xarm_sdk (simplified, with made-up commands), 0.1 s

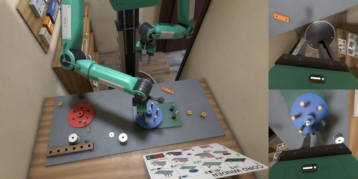R 545 -76 119, -1 1 -100, 97 -26 -1, 21. L 245 29 182, 0 0 -100, -55 -83 0, 44. Base. Camera 878 -198 851, -54 14 -83, 24 97 0
right.set_servo_cartesian([544.7, -75.8, 119.3, -179.4, -0.5, 75.2])
right.set_gripper_position(166)
left.set_servo_cartesian([245.4, 28.6, 181.7, -179.9, -0.2, -33.6])
left.set_gripper_position(336)
base.move(0.0, 0.0, 0.0)

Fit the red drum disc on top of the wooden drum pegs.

right.set_servo_cartesian([540.1, -91.9, 135.1, -179.4, 0.1, 71.6])
left.set_servo_cartesian([245.4, 28.5, 181.6, -179.9, -0.2, -33.6])
base.move(-0.1, 0.1, 0.0)
